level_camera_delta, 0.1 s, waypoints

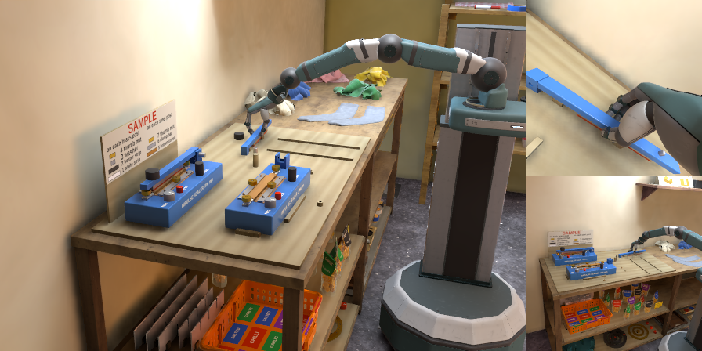R -18 651 2059, -4 99 -12, -95 0 32, 16, tips 15 30 124, 24 60 126, 6 61 125. Base. Camera 701, 0 37 93, 100 -1 0

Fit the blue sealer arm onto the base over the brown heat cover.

R500465500500500500485t503526490i497487495m500489495 B500500500
